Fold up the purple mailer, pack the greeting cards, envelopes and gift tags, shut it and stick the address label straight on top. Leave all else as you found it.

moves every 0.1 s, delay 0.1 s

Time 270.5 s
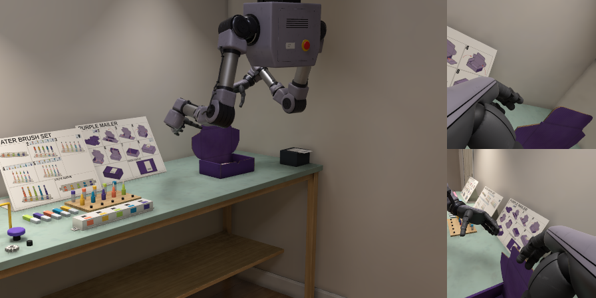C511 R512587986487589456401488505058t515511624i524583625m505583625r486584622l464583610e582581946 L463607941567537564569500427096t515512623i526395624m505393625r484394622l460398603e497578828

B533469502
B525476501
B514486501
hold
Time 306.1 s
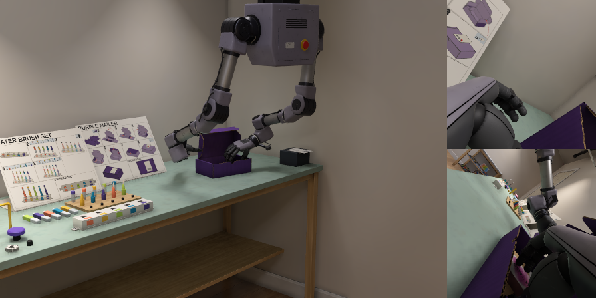C511 R513659973453588498432462438042t515521624i523578625m505577625r486578622l465579610e592583938 L465640965569518570571500430052t514486625i523420625m505419625r486419622l465420610e492582870

Rt503481501 L508488512t501500500i500502500m500502500r500502500l500501500
Rt503480501 L507488512500504500500t501496500m500503500r500503500l500502500
Rt503480500 L507489511500507499500i500504500m500504500r500504500l501504500
Rt503479500 L506493510500507499500t501495500i500504500m500504500r500504500
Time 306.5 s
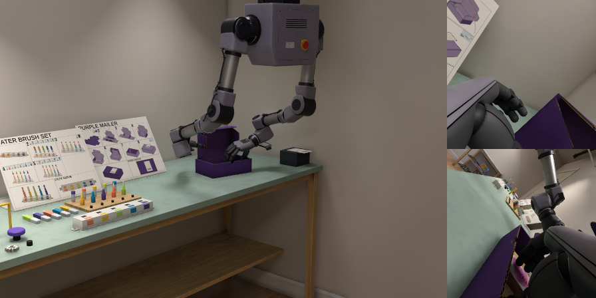C511 R513659973452588498432462438044t515520624i523578625m505577625r486578622l465579610e592583938 L469635970571518568569500428053t514489625i523421625m505421625r486421622l465420610e496583870

Rt503479500 L507498508500505500500t501495500i500505500m500505500r500505500l501504500
Rt503478500 L507499508500504500500t501495500i500504500m500504500l501504500
L507499508500504500500t501495500i500504500m500505500r500504500
Rt503478500 L506499508500505500500t501495500i500504500m500504500r500504500l501504500
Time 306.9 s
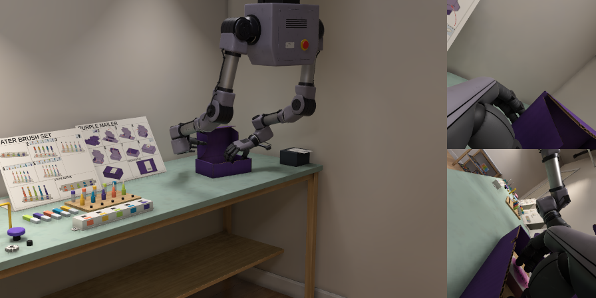C511 R513659973452588498432462438045t515519624i523578625m505577625r486578622l465579610e592583938 L472633973577517562563500422043t514484625i523427625m505427625r487426622l466426610e496583874

Rt503478500 L504499508500504500500t501500500i500504500m500504500r500505500l501504500
L503500507500502500500t501497499i500501500m500499500r500505500l501506500
Rt503477500 L503500507t501492498i500502499m500500499
L503500507t501492499r500502500
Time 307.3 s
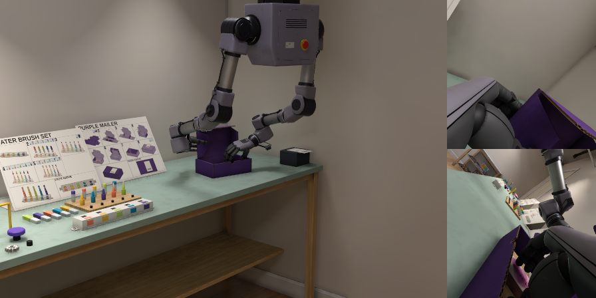C511 R513659973452588498432462438045t515518624i523578625m505577625r486578622l465579610e592583938 L474633976580517557558500419036t515482625i522431625m505431625r487432622l467431610e495583878

L503500506t501493500i500503500m500502500r500502500l500502500
L502501505t501495500i500502500r500502500
Rt504477499 L502501504t501495499i500503500m500502500r500503500l500502500
L502501504t501495499i500503500m500503500r500503500l501503500
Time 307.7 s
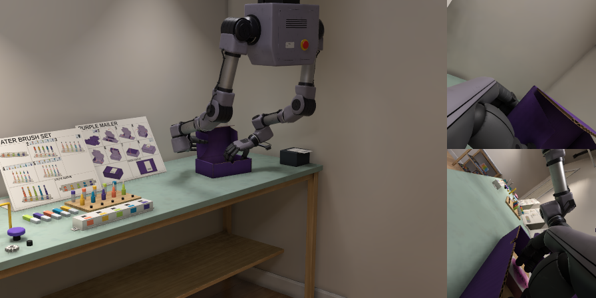C511 R513659973452588498432461438045t515518624i523578625m505577625r486578622l465579610e592583938 L474633979580517557558500419028t515475624i522433625m505431625r488435622l468434610e495583881

hold
L501500502t500496500i500502500m500502500r500502500
Rt504479500 Ll500501500
Rt504480500 L500499498t500501500i500498500m500498500r500497500l499497500
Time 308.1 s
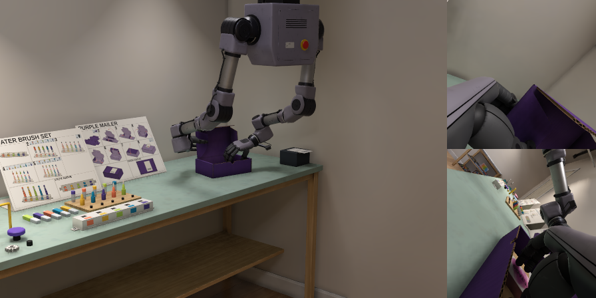C511 R512659973452588498432461438047t515517623i523578625m505577625r486578622l465579610e592583938 L475633980580517557558500419022t515473623i522436625m505434625r488438622l469437610e495583882

Rt504481500 L500499496t500507501i501491501m500492501r499489500l498490500
Rt504481500 L500500494t500511501i501487501m500488501r499486500l497487500
Rt504482500 L499500494t500510500i501489500r499488500l498489500
Rt504482500 L499500493t500507500m500495500l499494500
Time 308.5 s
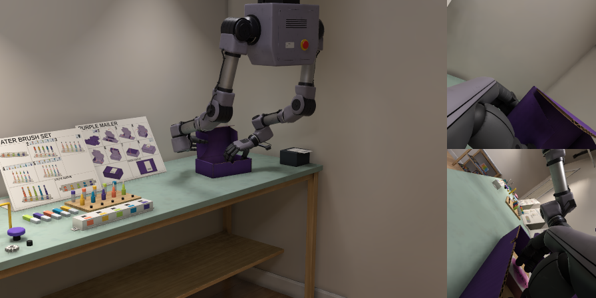C511 R513659973452588498432461438046t515517623i523578625m505577625r486578622l465579610e592583938 L474633979580517557558500419036t515479624i523428626m505427626r487429622l467428610e495583880

Rt505483500 L498500493t500505500
Rt505484500 L496500492500498500500
L494500491500496500500t501501500
Rt505485500 L493500490500495500500t501499500
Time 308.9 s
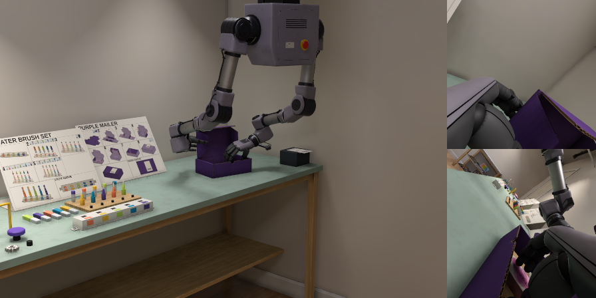C511 R513659973452588498432461438046t516517623i523578625m505577625r486578622l465579610e592583938 L473632976579518558559500419050t514487625i523422625m505422626r486422622l466422610e495583877

Rt505486500 L491500489500494500500t501498500
L486500489500493500500t500497500
Rt505488501 L482501488500493500500
L477501487499494501500t500498500
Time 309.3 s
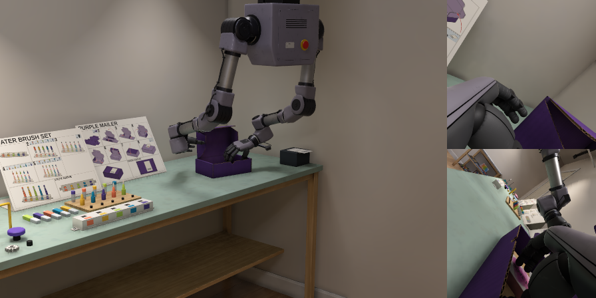C511 R513659974452588498432461438046t516517622i523578625m505577625r486578622l465579610e592584938 L467632971574518565566500425049t515486625i523422625m505422626r486422622l466422610e494582871

Rt505490501 L476500487498495502500
L484500491
Rt505490501 L496501496499499500500
Rt505491501
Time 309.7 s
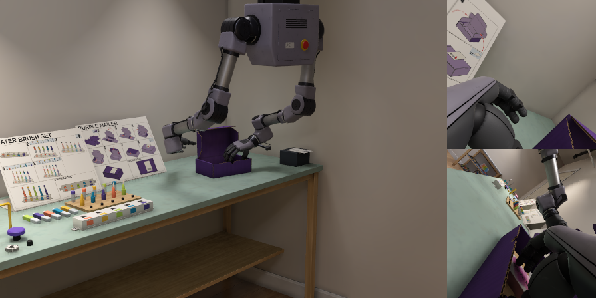C511 R513659974452588498432461438045t516518621i523578625m505577625r486578622l465579610e592584938 L458632967569520570571500430048t515485625i523422625m505422626r486422622l466422610e490581867

Rt505492501
L501500500
Rt505493502
L506502501501500499500t500502500i500498500m500497500r500497500l499497500
Rt505493502 L515504502502500498500
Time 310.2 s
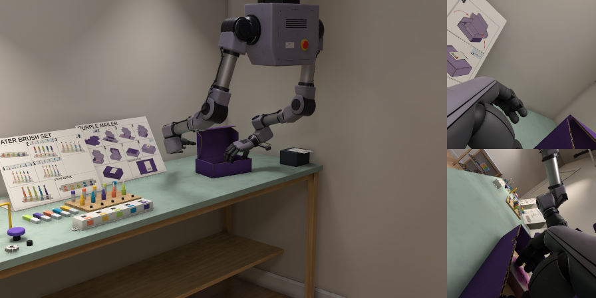C511 R513660974453588498432462438045t516518622i523578625m505577625r486578622l465579610e592583938 L458632967569521570571500430048t515485625i523422625m505422626r486422622l466422610e490581867

L520505503502500498500
L517503503
Rt504492502 L513501504
Rt504491502 L511500506
